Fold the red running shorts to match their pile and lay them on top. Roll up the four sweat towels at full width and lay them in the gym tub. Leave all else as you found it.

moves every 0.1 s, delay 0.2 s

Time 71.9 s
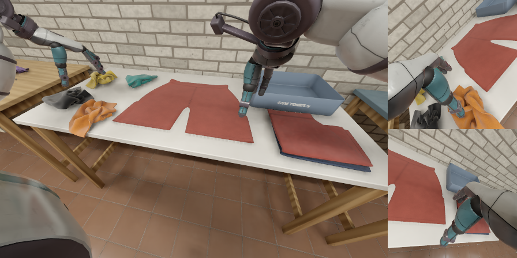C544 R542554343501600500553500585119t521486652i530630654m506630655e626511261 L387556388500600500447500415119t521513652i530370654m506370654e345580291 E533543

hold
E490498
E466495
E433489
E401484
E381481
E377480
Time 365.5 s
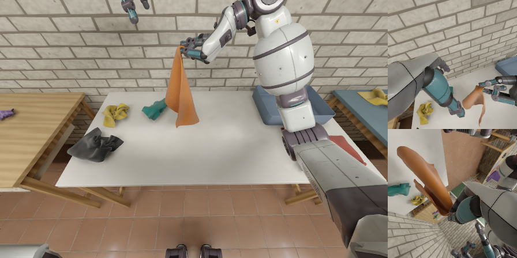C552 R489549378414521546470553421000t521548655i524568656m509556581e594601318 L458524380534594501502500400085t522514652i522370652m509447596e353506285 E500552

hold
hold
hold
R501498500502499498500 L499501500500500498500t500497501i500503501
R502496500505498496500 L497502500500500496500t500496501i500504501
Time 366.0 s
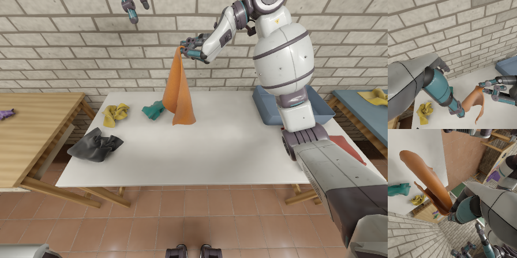C552 R489549378414521546470553421000t521548655i524568656m509556581e594601318 L458524380534594501502500400085t521514652i522370653m509446593e353506285 E500552

R503495500506496494500 L496503500500500494500i500504501
R503495501506495492500 L496504500499500493500t500496501i500505501
R504494502507495492500 L495505500499499493500t500496501i500505501m500500499
R504494502509494491500 L495506500500499493500t500497500
R505494501509493490500 L495508500500499493500t500495500i500504500
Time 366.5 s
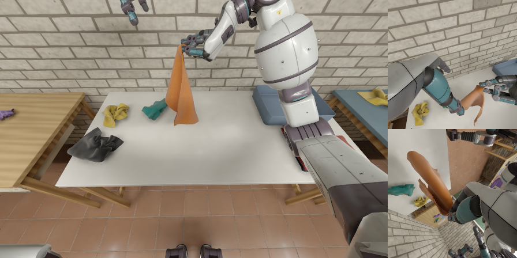C552 R491548378413524543479562424000t521549655i524568656m509556581e595595321 L458525380541591501502500400078t522509653i522376654m509446593e350510282 E500552

R505491501510493490500e510472509 L495509500500499492500i500504500
R505492501511492490500e518466508 L495511500500498491500t500496500i500505500
R506492502511491489500e522462506 L495512499500498490500t500496500i500505500
R507492502512490489500e523458504 L495512499499498490500t500496500i500505500
R507490502513490489500e519459503 L494512500499497490500t500495500i500505500
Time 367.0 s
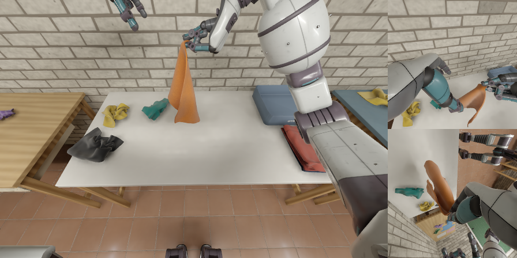C552 R493544379413531537500577436000t521549655i524568656m509556581e600582325 L455530380553584502505499400068t522503653i522383655m509446593e345516277 E500552

R507491502513490489500e518461501 L494515500500497490500t500493500i500505500
R507491502513489489500e515464501 L495515500500497489500t500491500i500505500
R507490502513489490500e515462499 L494514500500497489500t500490500i500505500
R506492502513489490500e512467498 L495516499499497489500t500491500i500506500
R506491501514488490500e509471498 L495515499500498489500t500497500
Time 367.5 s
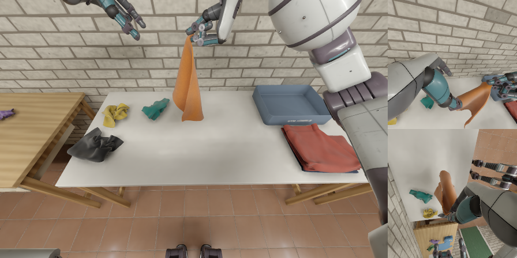C552 R497540380413541528529588462000t521549655i524568656m509556581e611557327 L453537380570572505510498401053t522492653i522392655m509446593e339525269 E500552

R507493501514488490500e511470497 L496516500500498489500t500497500i500505500
R506493502514488490500e509474497 L496516500500497489500t500497500i500505500
R506492502514488490500 L497515499500497489500t500495500i500505500
R505492501513487491500 L497514499500498490500i500505500
R505494501513488492500 L497516500500499490500t500496500i500505500
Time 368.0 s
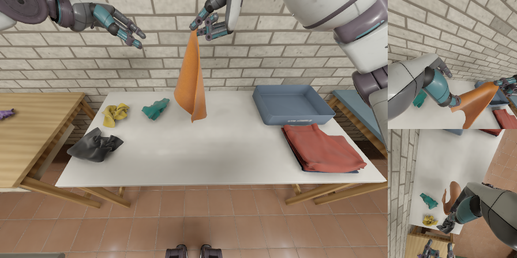C552 R500536381416549522549587491000t522549655i524568656m509556581e616545326 L451544380581558508513496401042t522485653i522399655m509446593e337531263 E500552

R505494501513488492500 L498515500500499489500t500496500i500505500
R504494501512488493500 L499515500500498489500i500505500
R504494500512488493500 L500514500500498490500t500496500
R504495500512489493500 L501514499500499490500t500496500
R504495500512489493500 L502514499501499489500t500497499i500504499
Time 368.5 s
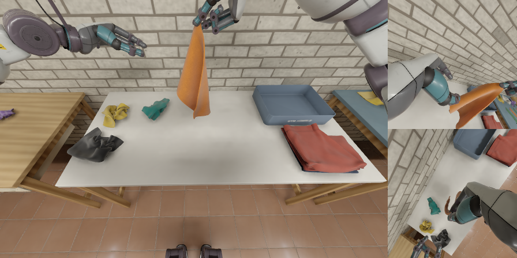C552 R503533381419557515559577524000t522549655i524568656m509556581e618540325 L450551380590541511515493401032t522479653i522407655m509446593e335537258 E500552

R504495500511488493500 L502515500501499489500t500490498i501511498m500500497
R504494501511487493500 L503516500501499489500t500498500i500501500m500500501
R504495501511488494500 L504516500500500489500t500497500i500502500m499500500
R503496500509490495500 L504513499500500491500t499503501i499495501m500500502
R502497500507492496500 L503510500501499493500
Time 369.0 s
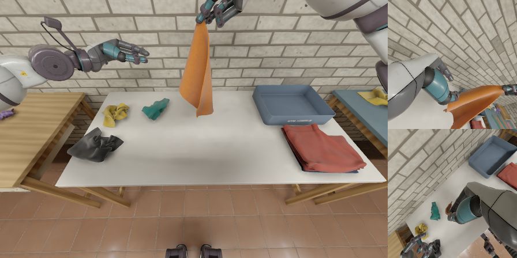C552 R506530381425566510559559556000t522549655i524568656m509556581e621537322 L452559380597521514516492402021t522472653i522414654m509446592e334543257 E500552

R502497500506493497500 L504508499501499493500m500500501
R502498500506494497500 L503509499500500494500t501500500i500500501
R502498500506494497500 L503508500500500494500t500499500i500501500e502525499
R501498500505494498500 L503507500500500494500i500501500
R501498500505494498500 L504507500501500494500
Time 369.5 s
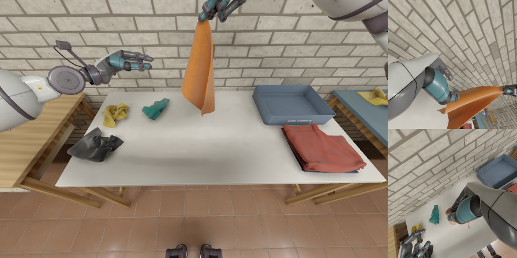C552 R507529381428569508554547570000t522549655i524568656m509556581e623537321 L453563380598510514515491402025t521473653i522410655m509446593e335550257 E500552

R502498500505493497500 L503508500501500494500
R502497500506492497500 L503509500500499494500
R501497501506492497500 L504509500500499493500
R502498500507492497500 L505508500501500493500i500501500
R502498500508489497500 L507512500501500492500
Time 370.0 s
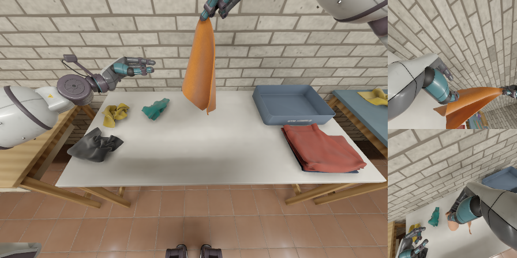C552 R508528381431572506546537581000t522549655i524568656m509556581e626537319 L455567380599500515515490402023t521472653i522411655m508446593e337566255 E500552

R502497500509487497500 L507511500501499491500
R502497501510486497500 L507512500501499491500
R502498500511486498500 L506512500501499491500t500499500
R502499500511486498500 L505511500501500492500
R501500500510486499500 L505509500501500493500
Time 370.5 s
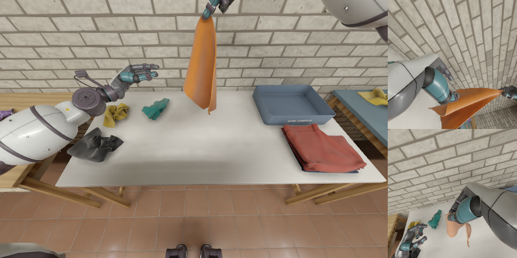C552 R509527381435576504529521593000t522549654i524568656m509556581e629539316 L458572380598486515514490401023t521472653i522412655m508446593e344590253 E500552

R500499500510486500500 L505507500501500494500e519531495
R501501501509487500500 L505507500500500494500e517525495
R501500500506492500500 L505505500500500495500e516523496
R500500500 L504505500501500497500
R499501500500499501500 L502504500500500498500
